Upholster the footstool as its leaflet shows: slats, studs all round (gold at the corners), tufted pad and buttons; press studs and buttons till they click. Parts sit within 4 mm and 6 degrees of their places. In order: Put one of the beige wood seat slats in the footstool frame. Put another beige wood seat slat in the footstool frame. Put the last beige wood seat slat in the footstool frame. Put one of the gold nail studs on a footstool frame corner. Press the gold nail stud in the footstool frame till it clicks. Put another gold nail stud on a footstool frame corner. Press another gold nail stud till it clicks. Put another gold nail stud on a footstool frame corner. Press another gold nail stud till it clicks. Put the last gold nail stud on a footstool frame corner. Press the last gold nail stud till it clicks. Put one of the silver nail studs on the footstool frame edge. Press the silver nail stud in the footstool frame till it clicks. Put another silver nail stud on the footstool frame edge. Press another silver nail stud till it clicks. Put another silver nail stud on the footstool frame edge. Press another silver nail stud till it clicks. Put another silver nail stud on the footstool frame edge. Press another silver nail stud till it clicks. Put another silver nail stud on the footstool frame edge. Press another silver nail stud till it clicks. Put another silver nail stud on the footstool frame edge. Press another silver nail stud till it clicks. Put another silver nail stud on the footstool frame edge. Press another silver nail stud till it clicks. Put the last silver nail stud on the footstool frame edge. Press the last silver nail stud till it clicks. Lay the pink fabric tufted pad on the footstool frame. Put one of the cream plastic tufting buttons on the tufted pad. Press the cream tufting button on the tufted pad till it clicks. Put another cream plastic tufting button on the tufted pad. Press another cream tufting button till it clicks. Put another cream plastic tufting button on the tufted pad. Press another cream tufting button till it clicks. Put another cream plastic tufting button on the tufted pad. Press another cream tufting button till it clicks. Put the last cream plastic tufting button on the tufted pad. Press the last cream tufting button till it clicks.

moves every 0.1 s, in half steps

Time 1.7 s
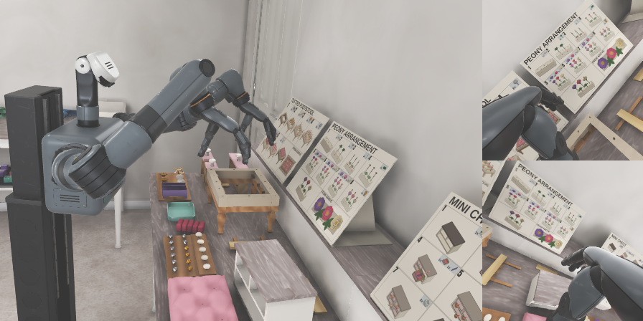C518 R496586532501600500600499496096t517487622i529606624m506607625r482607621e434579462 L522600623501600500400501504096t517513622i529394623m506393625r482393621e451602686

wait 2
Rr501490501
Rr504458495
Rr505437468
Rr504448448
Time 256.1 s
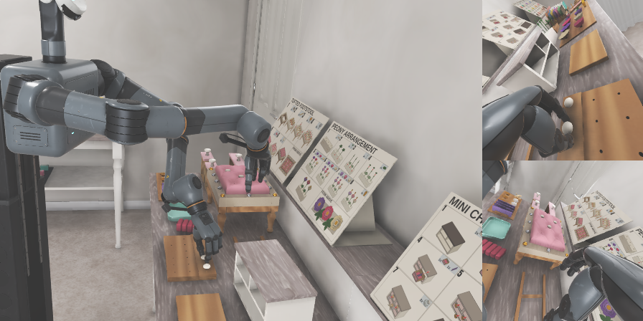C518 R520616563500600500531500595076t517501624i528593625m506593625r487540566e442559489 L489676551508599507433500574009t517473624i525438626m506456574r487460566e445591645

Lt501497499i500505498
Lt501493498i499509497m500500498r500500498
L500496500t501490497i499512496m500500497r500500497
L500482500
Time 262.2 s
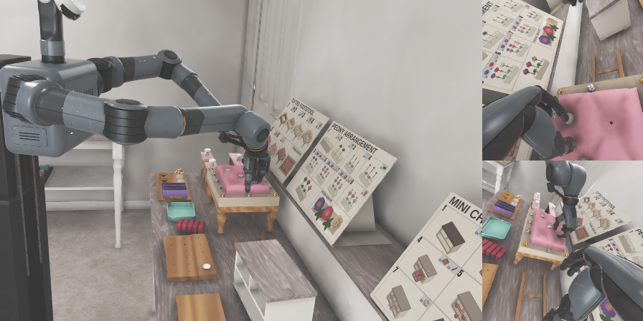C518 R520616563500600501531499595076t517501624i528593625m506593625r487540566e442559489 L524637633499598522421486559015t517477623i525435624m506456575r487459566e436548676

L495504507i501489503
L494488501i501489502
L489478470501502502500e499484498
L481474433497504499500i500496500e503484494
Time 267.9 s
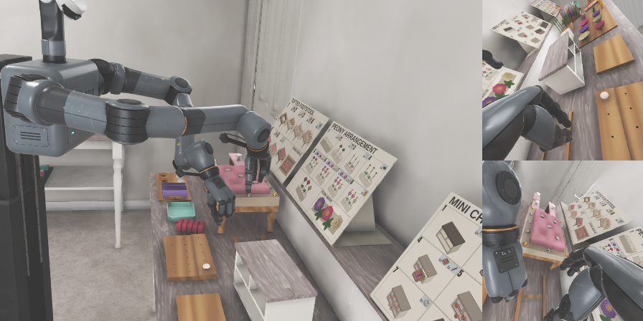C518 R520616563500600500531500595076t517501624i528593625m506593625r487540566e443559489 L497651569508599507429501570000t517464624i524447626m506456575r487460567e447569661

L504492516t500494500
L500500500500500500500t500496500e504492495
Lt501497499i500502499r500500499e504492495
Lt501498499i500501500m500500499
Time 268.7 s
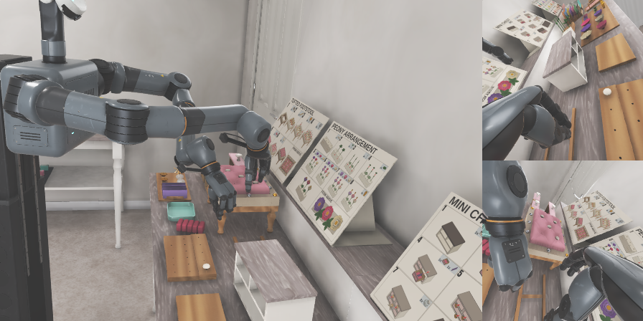C518 R520616563500600500531500595076t517501624i528593625m506593625r487540566e443559489 L498650571507599507428500570000t516461624i524450625m506456574r487460566e446566662

Lt501495499i500504499m500500498r500500498
L499502494t501497499i500503499
L496510480t500504500i500495501m500501500r500500499
L490520460500502500500t500513500i501485501m500500502r500500502
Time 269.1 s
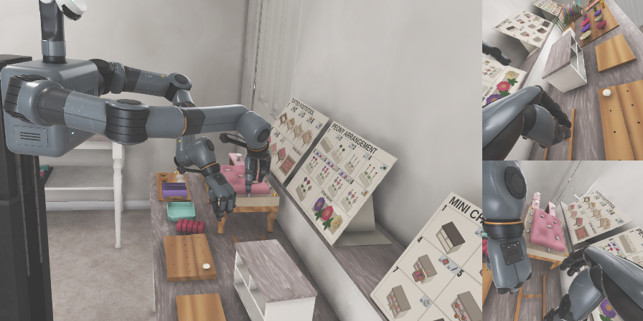C518 R520616563500600500531500595076t517501624i528593625m506593625r487540566e443559489 L497651569507599507428500570000t516461624i524449625m506456572r487460564e447568661

L487532437500504500500t500516500i502479501m500500503
L485542420500506500500i501486499r500500502
L483546412500506500500m500500501e517544425
L480546411500506500500e512542421
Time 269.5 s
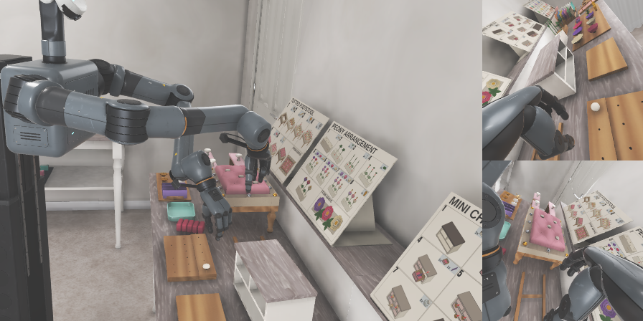C518 R521616563500600500531500595076t517501624i528593625m506593625r487540566e443559489 L494660553507600507431500572016t516476624i526431625m506456575r487460566e451576648

L483542416e505540425
L486540435499504498500
L491536462
L494528485
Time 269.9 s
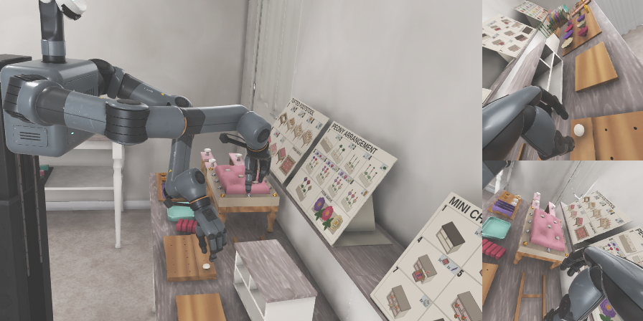C518 R520616563500600500531500595076t517501624i528593625m506593625r487540566e443559489 L492668539507599507433500574017t516477624i526431625m506456575r487460566e451584635

hold
hold
hold
L500500500
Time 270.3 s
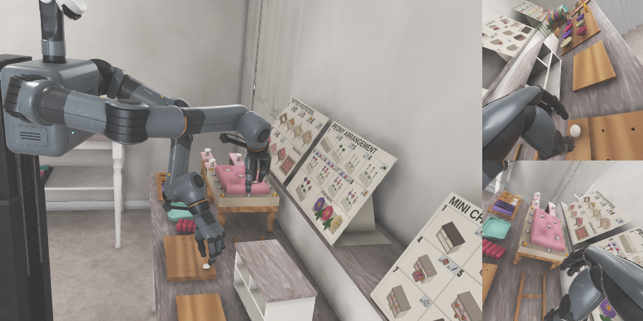C518 R520616563500600500531500595076t517501624i528593625m506593625r487540566e443559489 L491670539508599507433500574017t516477624i526431625m506456575r487460566e451585634

hold
hold
L500500500
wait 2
L500510500
L498520501
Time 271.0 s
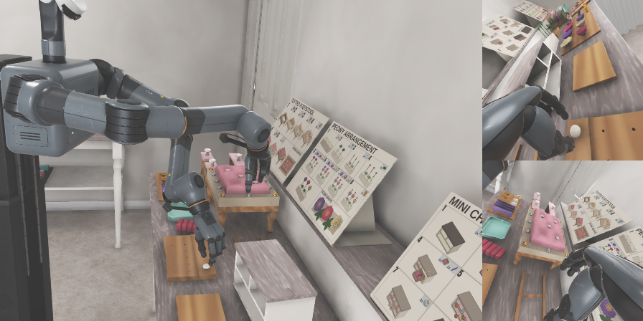C518 R520616563500600500531500595076t517501624i528593625m506593625r487540566e443559489 L492671539508599507433500574017t516477624i526431625m506456575r487460566e450586634

L496526502
L498524501
L500518500
L500512500
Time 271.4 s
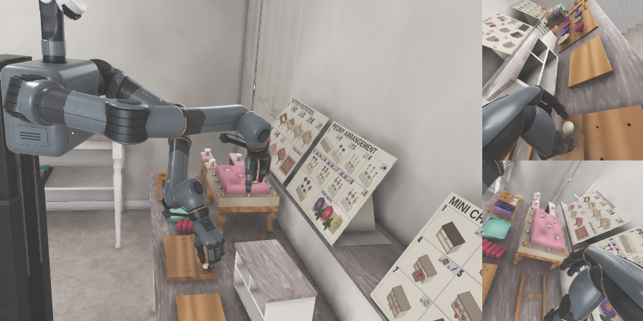C518 R521616563500600500531500595076t517501624i528593625m506593625r487540566e443559489 L491676539507600507433500574017t516477624i526431625m506456575r487460566e449589633

hold
hold
hold
Lt501494500i500504500
hold
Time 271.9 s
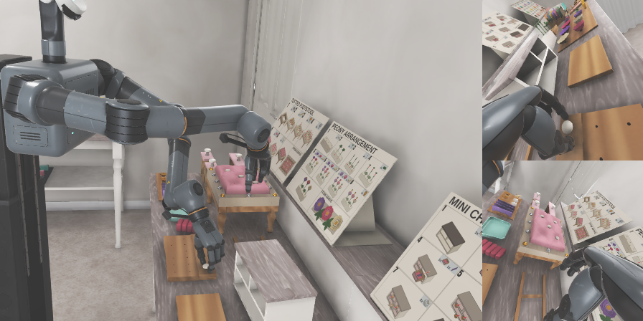C518 R520616563500600500531500595076t517501624i528593625m506593625r487540566e443559489 L491677539508599507433500574013t517474624i525433625m506456575r487460566e449590632

Lt500494500
Lt500496500i500504500
Lt500496500i500504500
Lt500499500i500501500
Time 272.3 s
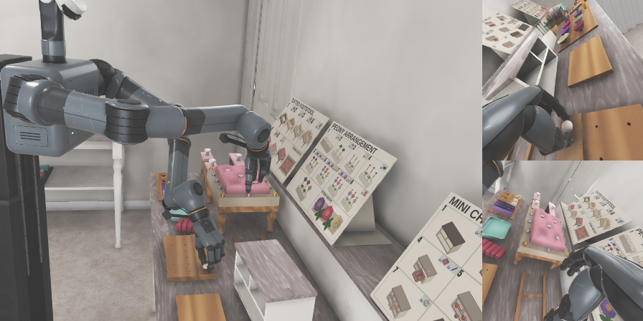C518 R520616563500600500531500595076t517501624i528593625m506593625r487540566e443559489 L491677539508599507433500574008t517470624i525435625m506456575r487460566e449590632

Lt501496499i500503499m500500499
Lt501492498i500507498m500500497r500500497
Lt501490497i499509497
Li499509497m500500497r500500497
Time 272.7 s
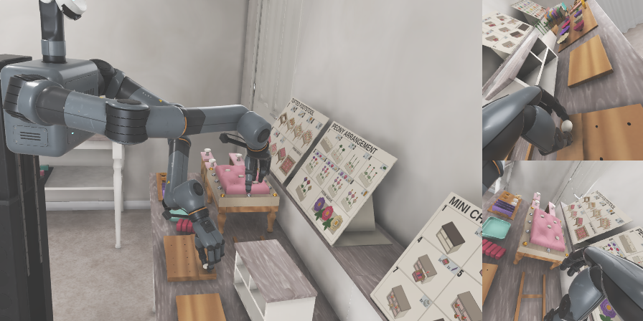C518 R521616563500600500531500595076t517501624i528593625m506593625r487540566e443559489 L491677539508599507433500574006t516469623i525436625m506456572r487460564e449590632

L500490500t501490497i499510497m500500497r500500497
L500474500t502490497m500500497r500500497
L501458511m500500497r500500497e514466518
L503446528501498502500t503491498i499510497m500500497r500500497
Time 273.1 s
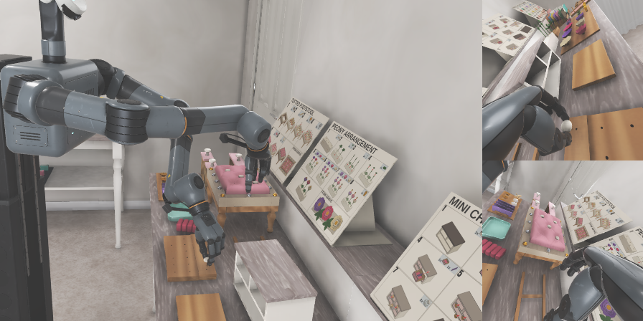C518 R521616563500600500531500595076t517501624i528593625m506593625r487540566e443559489 L491670541508599507433500574005t515468623i525436625m506456569r487460560e450586635

L511442551501496502500
L516444573500496500500m500500497r500499498
L518448590500496500500
L517450593501494502500m500500497r500499498e488446576
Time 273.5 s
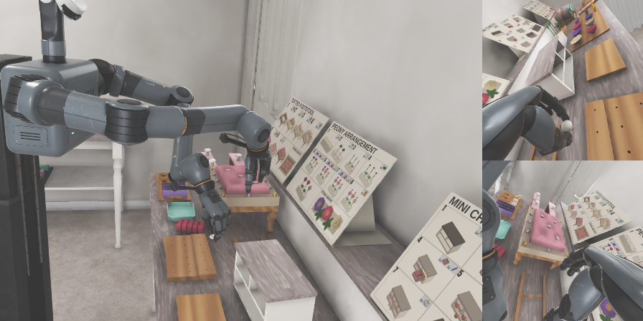C518 R521616563500600500531500595076t517501624i528593625m506593625r487540566e443559489 L495658557508599507431500572006t516468623i525436625m506456565r487459558e450577649

L517450593501494502500e483442575
L519450592500494500500e477444571
L519452592500494500500
L519450592501494502500
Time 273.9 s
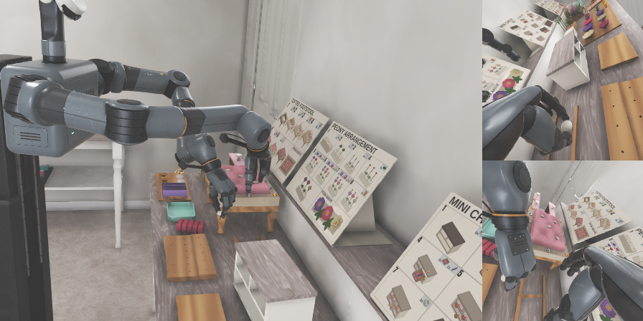C518 R521616563500600500531500595076t517501624i528593625m506593625r487540566e443559489 L498647577507599507427501569006t516468623i525436625m506456564r487458557e445565665

L519450592501496502500
L519450592501496502500
L517450593501494502500
L519448592500494500500e454440542
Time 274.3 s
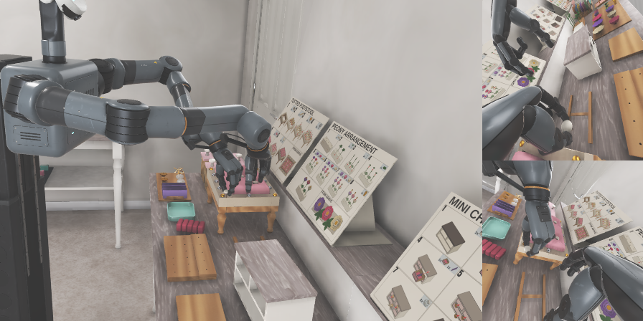C518 R521616563500600500531500595076t517501624i528593625m506593625r487540566e443559489 L502636597507600507425500566006t516468623i525436625m506456564r487458557e436554677

L519452592502494499500e455448535
L520456593503494501500e453454531
L518470594501494502500e454466529
L519488592e462478522
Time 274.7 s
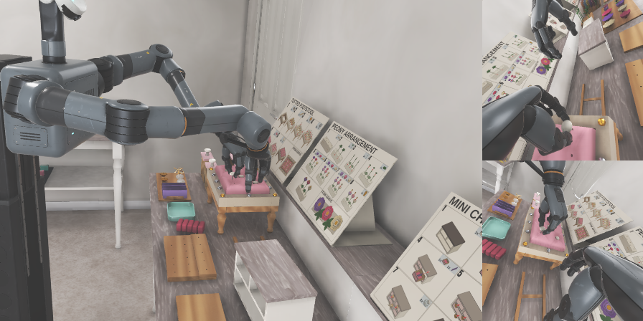C518 R520616563500600500531500595076t517501624i528593625m506593625r487540566e443559489 L506628617506600508422500563006t516468623i525436625m506456564r487458557e426544684

L515506576500496500500e474492516
L509518547e489502508
L505518522e502504499
L503510505
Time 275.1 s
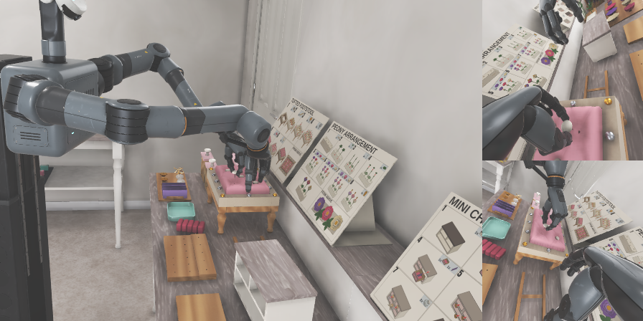C518 R520616563500600500531500595076t517501624i528593625m506593625r487540566e443559489 L508632626506600508421500562006t516468623i525436625m506456564r487458557e422543686

hold
hold
hold
Lt504490498m500499499r500499500
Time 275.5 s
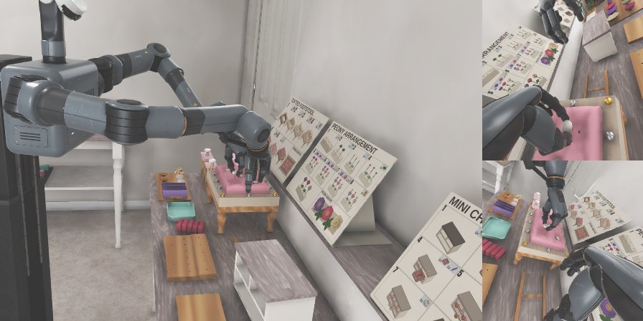C518 R520616563500600500531500595076t517501624i528593625m506593625r487540566e443559489 L508631626506599508421500562006t516468623i525436625m506456564r487458557e423543686

hold
L498508501497500499500
L496516500495500498500
L498518501
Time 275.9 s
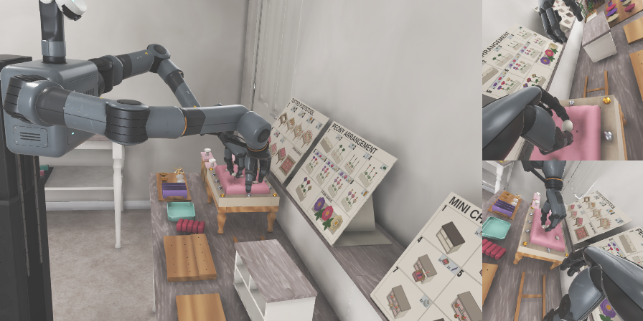C518 R521616563500600500531500595076t517501624i528593625m506593625r487540566e443559489 L508634626507600506421502562006t517469624i525436625m506455563r486457557e422544686

L500516500
L500514500498500501500
L499514498
L500512500
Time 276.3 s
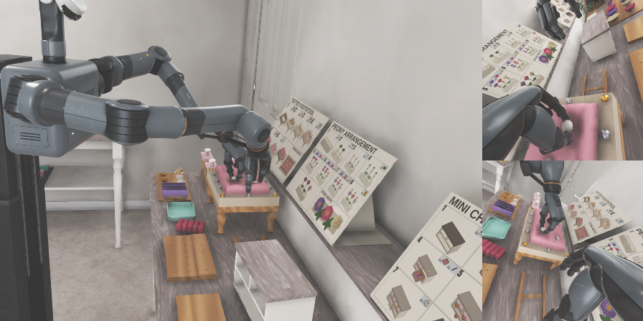C518 R521616563500600500531500595076t517501624i528593625m506593625r487540566e443559489 L508637626506600505421502562006t517469624i525436625m506455563r486457557e423546686

L500510500
L498506501
hold
Lt501490497
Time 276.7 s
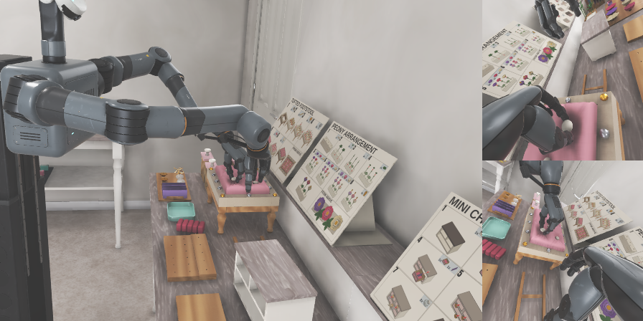C518 R520616563500600500531500595076t517501624i528593625m506593625r487540566e443559489 L508638626507600505421502562006t517468624i525436625m506455563r486457557e423547686

hold
Lt501493498i499508498
L500502500t501498499i500503499
L500504500t501501500i500499500
